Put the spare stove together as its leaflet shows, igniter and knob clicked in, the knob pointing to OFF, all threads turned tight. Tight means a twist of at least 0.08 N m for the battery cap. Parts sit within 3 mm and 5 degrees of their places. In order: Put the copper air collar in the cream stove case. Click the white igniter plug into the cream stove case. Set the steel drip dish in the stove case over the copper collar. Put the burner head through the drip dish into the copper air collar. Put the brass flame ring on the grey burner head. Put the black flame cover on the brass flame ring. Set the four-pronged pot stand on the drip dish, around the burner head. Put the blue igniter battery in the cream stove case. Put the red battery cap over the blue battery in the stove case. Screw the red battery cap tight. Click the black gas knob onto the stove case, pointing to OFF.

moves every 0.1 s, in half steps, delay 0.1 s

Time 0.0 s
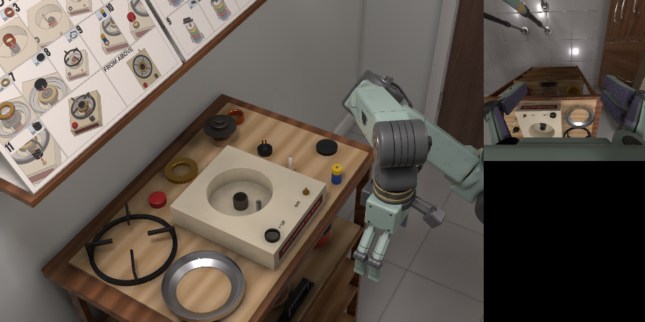C544 R545724423500600500443500418120e549706502

hold
R500494500
R500480500e500482500
R500466500e500464500
R500460500e499456503
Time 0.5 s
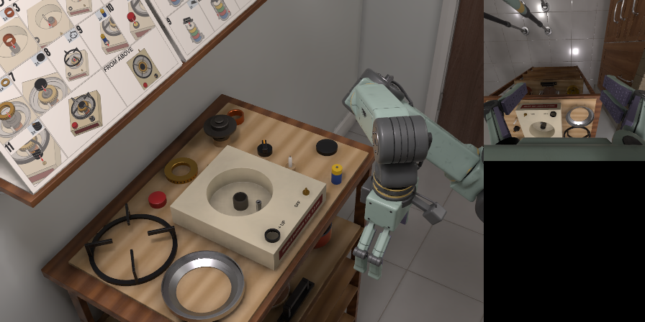C544 R544721423500600500443500418120e549704502

R500466500e498464501
R500482500e498480501
hold
hold
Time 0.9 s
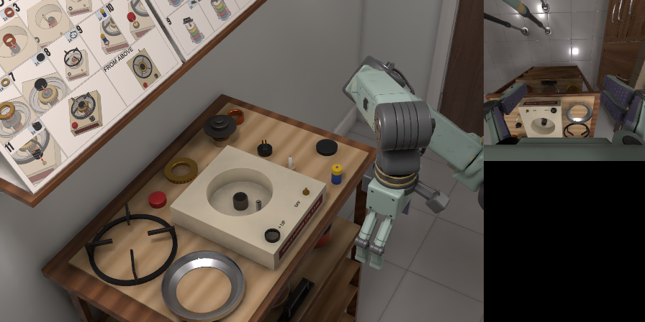C544 R545715423500600500443500418120e549697502

hold
hold
B502502502
B511507508
B524516517
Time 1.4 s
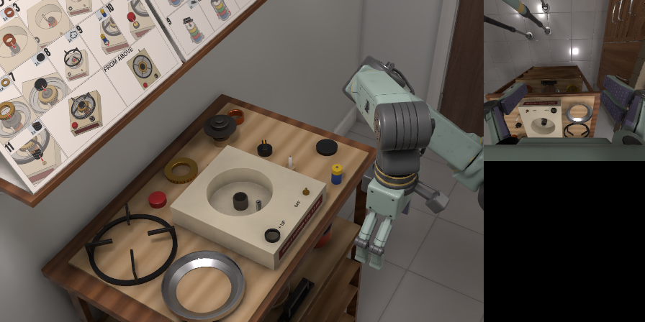C544 R545715422500600500444500417120e548697502

B536525526
B543531531
B542530531
B537526527
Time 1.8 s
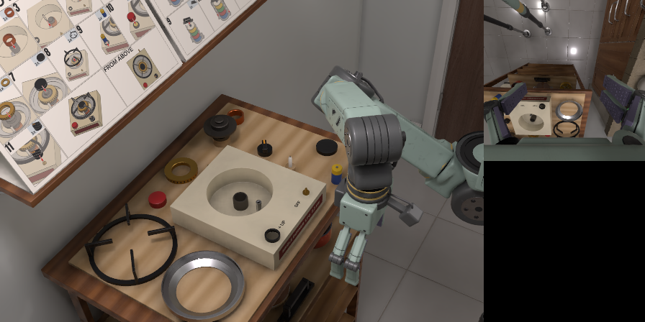C544 R530716414500600500449500414120e530697494

B525517518
hold
hold
hold
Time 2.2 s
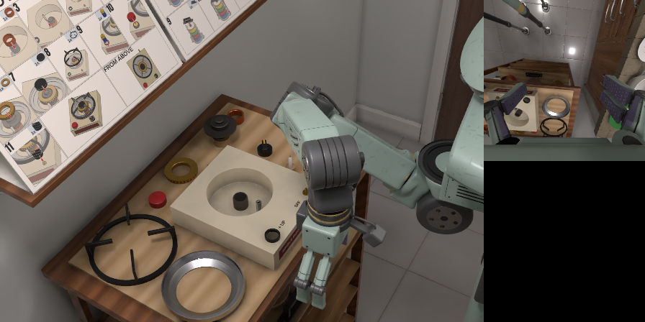C544 R519716406500600500454500411120e514697486

hold
hold
hold
R501500504
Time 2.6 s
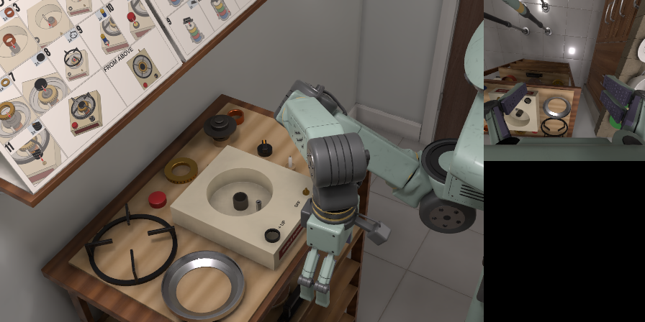C544 R520715407500600500454500411120e515697486

R497506517500502500500
R493514536500506500491
R488522564500510500500
R484530586500512500485
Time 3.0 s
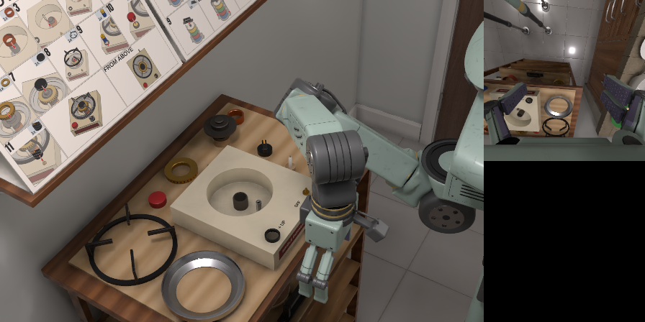C544 R519717410500600500452500412120e514698490

R483534599500514500500
R484536603502516499490e519538601
R482536607502516499500e530536603
R481536606502516499493e538534600
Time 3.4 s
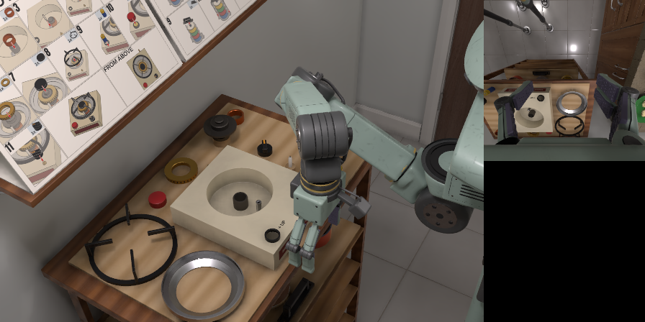C544 R516724430499600500444499417102e516706510

R481536606502516499500e547534599
R482538607502514499492e567524600
R482536605502514499500e593502596
R484536606501516502492e610492589
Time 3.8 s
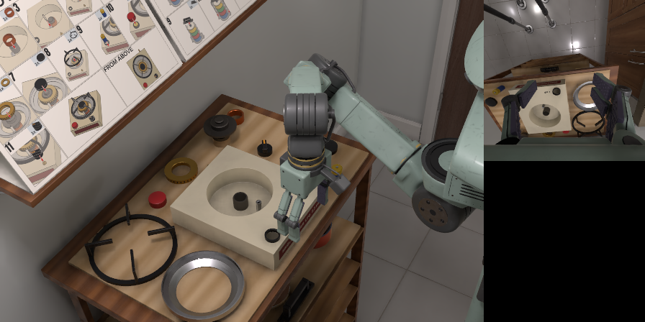C544 R512732452500600500435500424092e526713531

R482538607501516502500e602506578
R481536606500516500492e593512564
R479538607502516499500e586516555
R482536607503516501493e592508546
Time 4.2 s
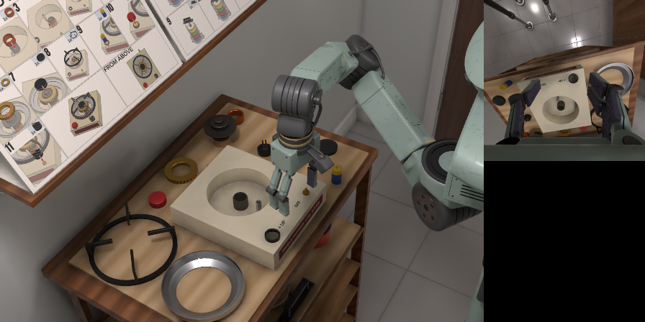C544 R508740477500600500426500433079e552715551

R484536603503514501500e584512537
R482536607501516502492e587502527
R481538610500516500500e575512524
R482538607500516500492e561520521
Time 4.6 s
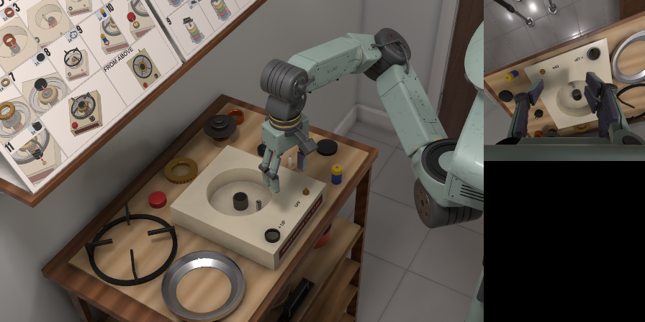C544 R504747496500600500420500441071e565716556

R481538606503516501500e557506512
R480538609503516501500e552502508
R480536609501516502500e538514510
R479538607501516502500
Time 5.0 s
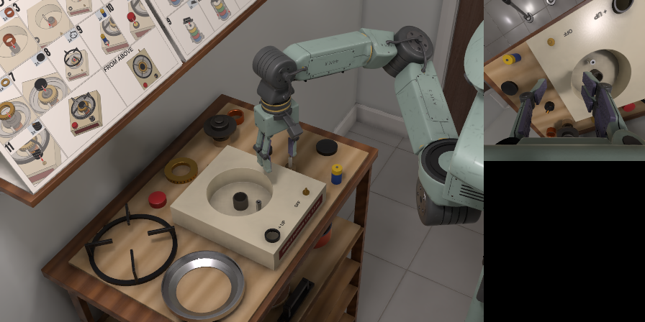C544 R501755519500600501413501450063e578718559

R480538604503516501500
R479538607503516501500
R481536606501514502500
R481536606501514502500e509496499
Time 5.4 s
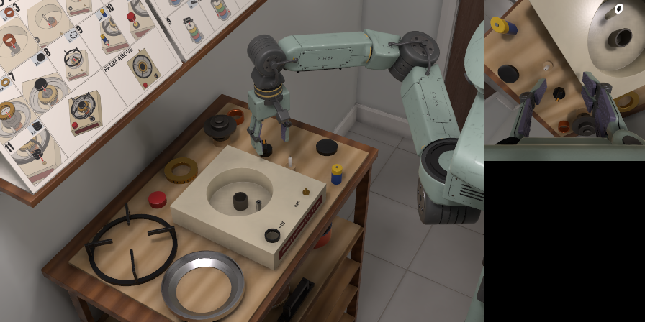C544 R497763541501600501408501460063e582724561

R480534609503516501500e502488496
R480530609503516501500
R475530605501516502500
R470530604501516502500
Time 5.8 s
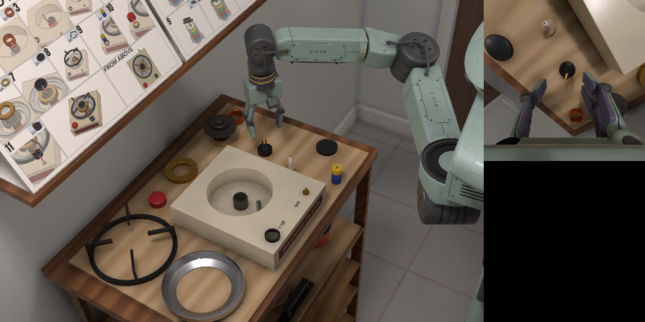C544 R493770564501600501404501471063e582725562

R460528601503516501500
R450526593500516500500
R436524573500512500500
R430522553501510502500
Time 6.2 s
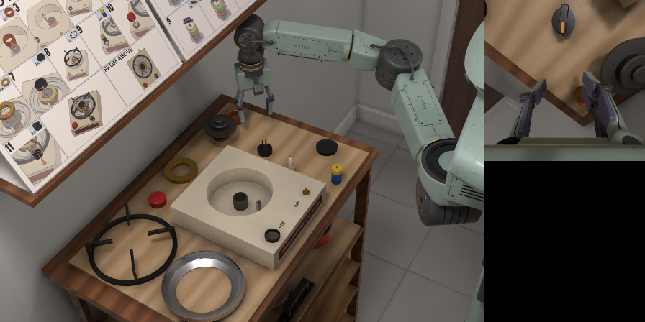C544 R486776585501600500402501482063e572729562

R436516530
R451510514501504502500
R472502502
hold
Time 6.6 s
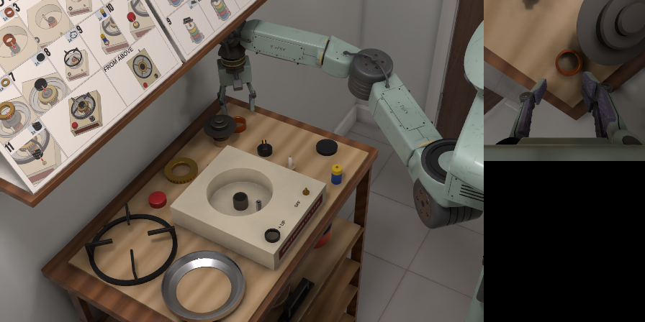C544 R475780594501600499401501487063e556732558

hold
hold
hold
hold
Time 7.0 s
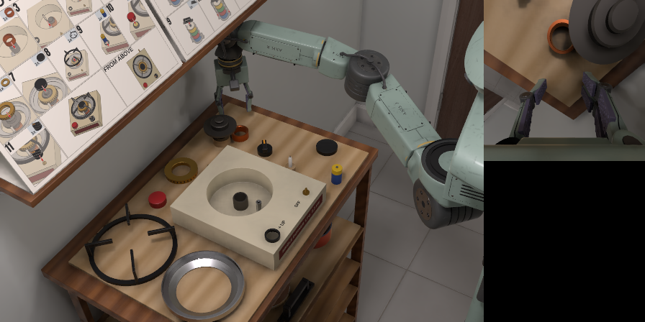C544 R473780594500600500401500487063e555732558

R499500496500512500500
R500500490500526500500
R503498483500542500500
R505498479500554500500
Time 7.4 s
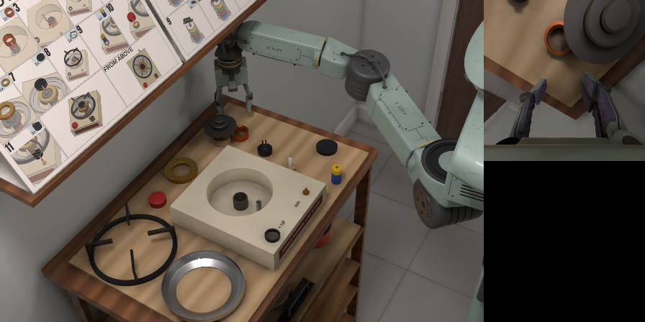C544 R473780593500600500400500496063e555732558

R506498477500564500500
R506498474500570500500
R505498472500574500500
R506500474499574498500
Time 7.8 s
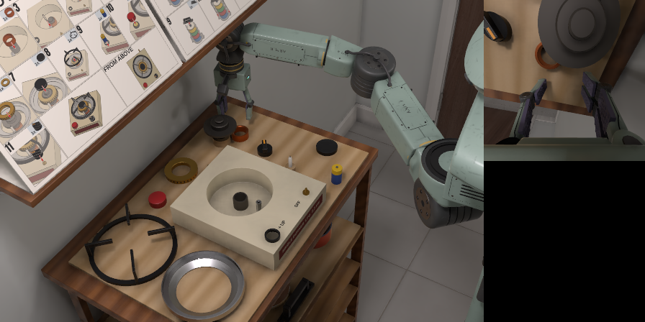C544 R474779588500600500408500539063e559731559

R507500471499574498500
R507500471500572500500
R503500473500566500500
R503500476498558501500
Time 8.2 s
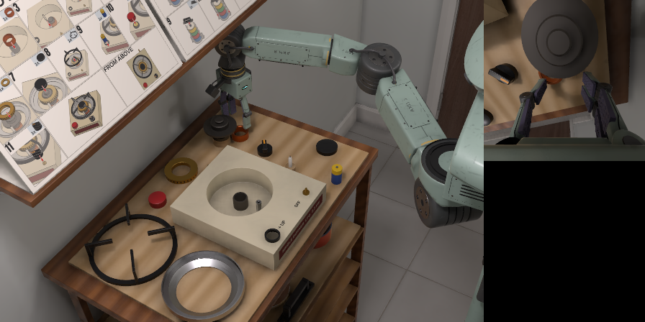C544 R476779582500600501440500580063e562729559

R502502482498542501500
R504500488500528500500
R500500493
R499500498500504500500
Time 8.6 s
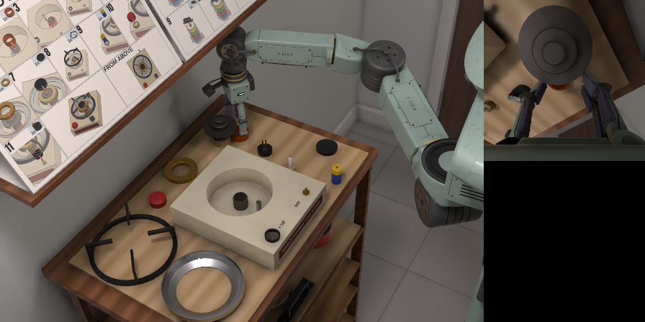C544 R476779578500600500469500595063e564727559

hold
hold
hold
R501502494
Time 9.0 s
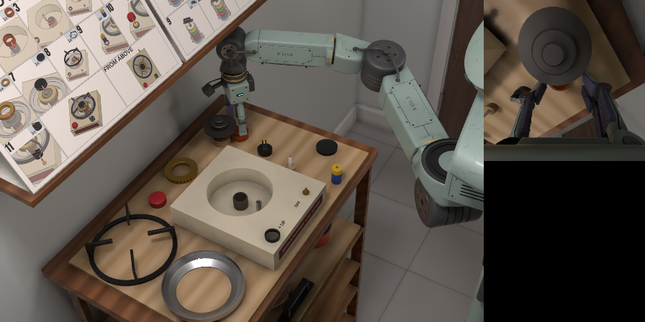C544 R476779578500600500470500596063e564727559

R502504489
R502506489
R502510492
R501518494
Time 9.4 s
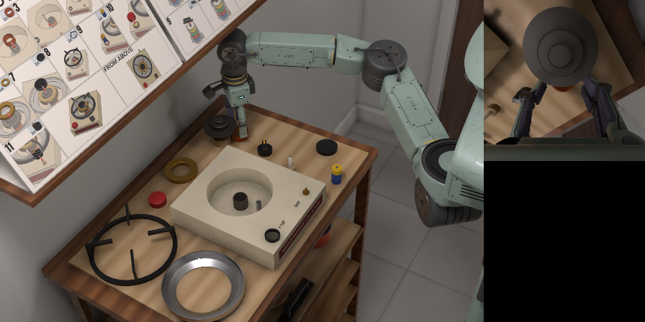C544 R476780576500600500470500596063e565727560

R501524497
R500522500
R500516500
R500508500
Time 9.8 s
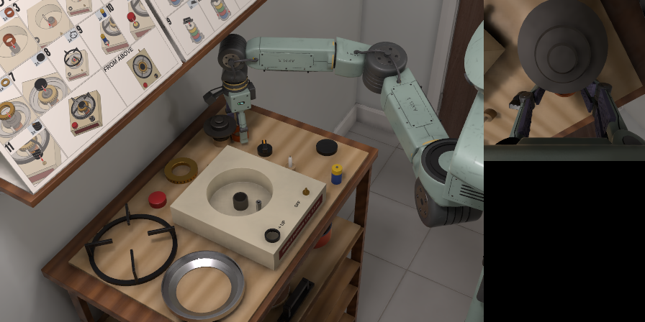C544 R477785575500600500470500596063e565729560

hold
R500500500
R500500500500500500472
hold
hold
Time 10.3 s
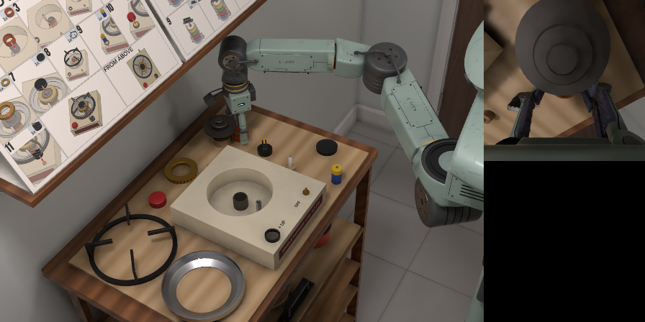C544 R477785575500600500470500596060e566730560

hold
hold
hold
hold
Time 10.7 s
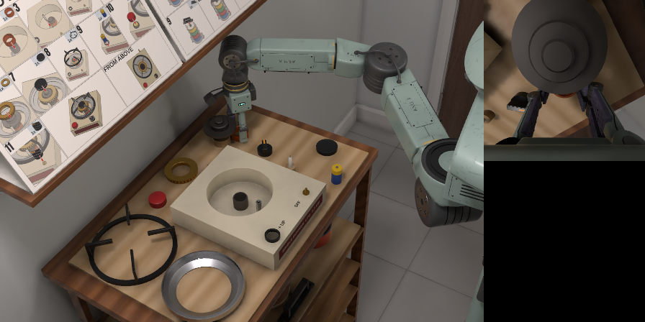C544 R477785576500600500471500596046e566730560

hold
hold
hold
hold
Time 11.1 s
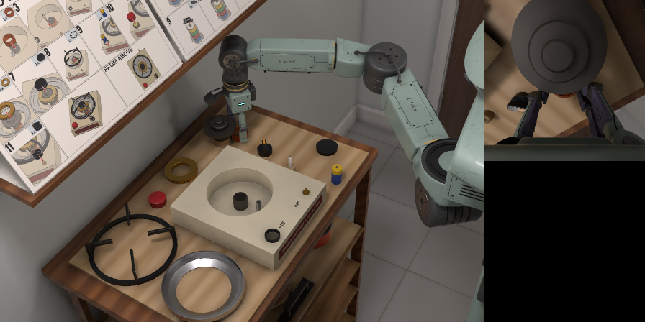C544 R477785576500600500471500596045e566730560

hold
R503494498500502500500
R510486498500504500500
R520482498500510500500
R530482494499516503500
R532476480499516503500
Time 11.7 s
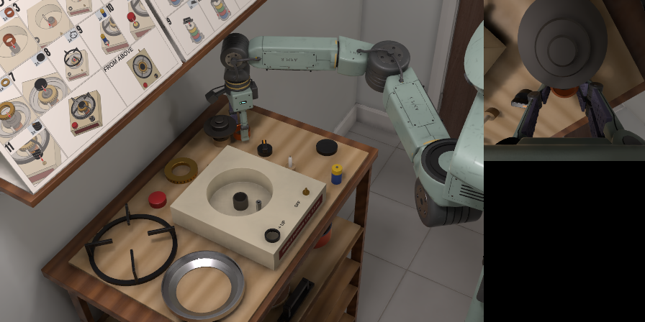C544 R479783575500600500474500597045e568728560

R531466464499512503500
R522454441502506503500
R515448424503502505500
R511448410501498504500
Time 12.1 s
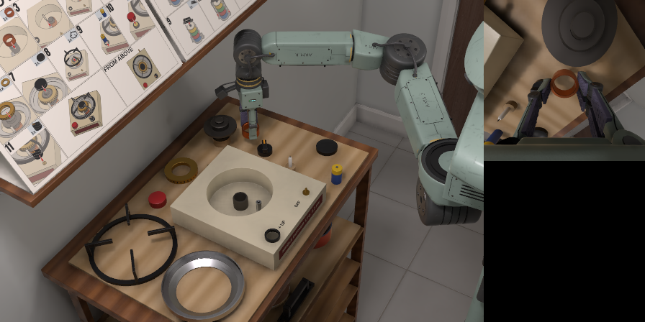C544 R485777568497600501483498599045e577723561

R507452405499496503500
R499462401500494500500
R491470399499494498500e471498496
R483482398498492497500e454508497
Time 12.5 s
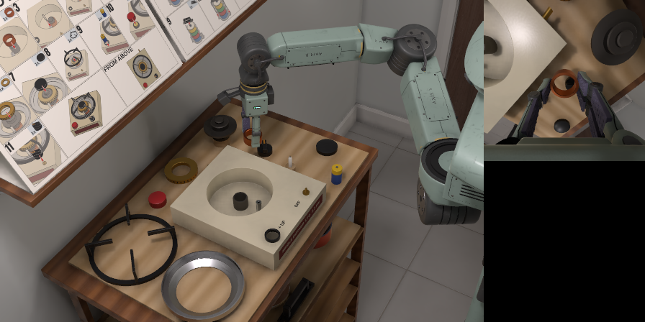C544 R486767549494600503481496598045e579716558

R478494398497492495500e447504493
R476506395498492494500e442494487
R478514398499492496500
R480524407498492497500
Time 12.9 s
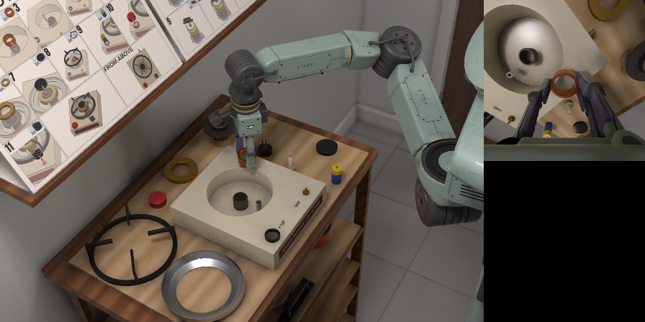C544 R482765528497600502476498597045e568716557

R483530422498494497500
R486526444496496498500
R492520464
R496510483497498499500
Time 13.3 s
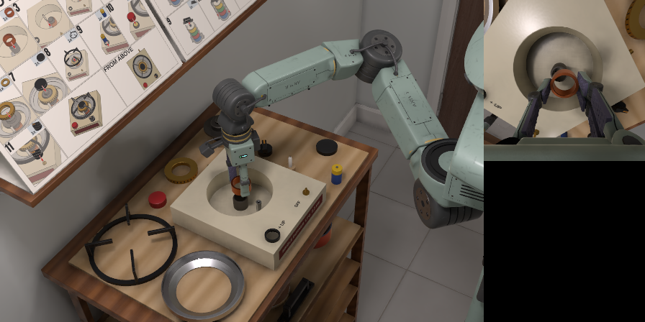C544 R478771510500600500471500596045e557717554

hold
R500498500500500500500
hold
hold
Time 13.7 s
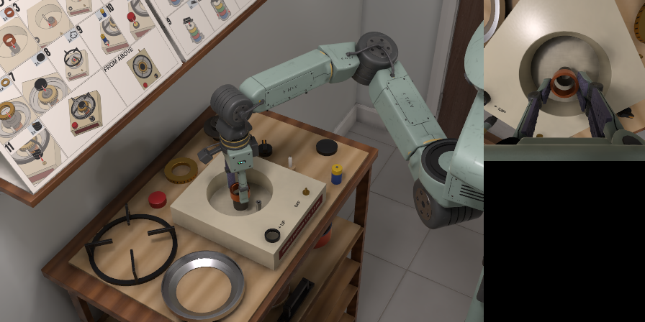C544 R478772509500600500470500595045e557717554

hold
hold
R498504501
R498508501
R500512500
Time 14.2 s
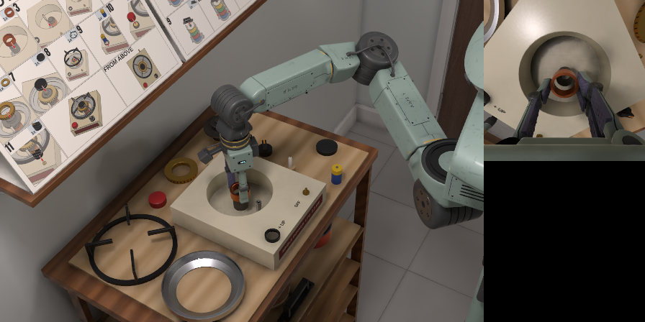C544 R478772509500600500470500596045e557717553

R500514500
R501516502
R500520500
R500526500
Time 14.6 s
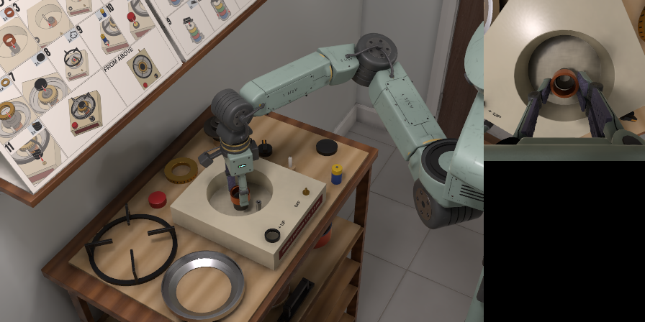C544 R478775509500600500470500596045e557719554

R500528500
R500524500
R500518500
hold
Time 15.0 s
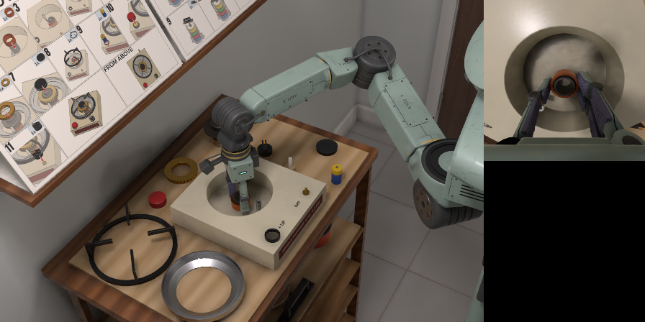C544 R478781509500600500470500596045e556721555

R500502500
hold
hold
R500500500500500500514
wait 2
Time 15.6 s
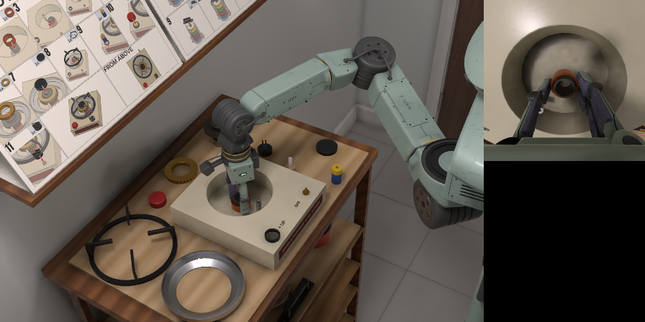C544 R478781509500600500470500596046e556721555

hold
hold
hold
R500490500
